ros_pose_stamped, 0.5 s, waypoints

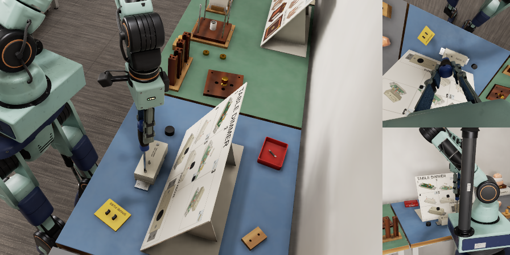R 393 38 1072, 0 -1 -100, -75 66 0, 31. Base. Camera 710 -442 1750, -25 61 -76, 89 46 7
pose: {position: {x: 0.3934, y: 0.0376, z: 1.0716}, orientation: {x: 0.413, y: -0.911, z: 0.004, w: 0.003}}
gripper: {position: 0.0307}
base: {forward: 0.0000, left: 0.0000, turn_left: 0.000}

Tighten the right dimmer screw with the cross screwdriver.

pose: {position: {x: 0.3889, y: 0.0383, z: 1.0717}, orientation: {x: 0.811, y: -0.585, z: 0.001, w: 0.002}}
gripper: {position: 0.0000}
base: {forward: -0.0001, left: -0.0001, turn_left: 0.000}
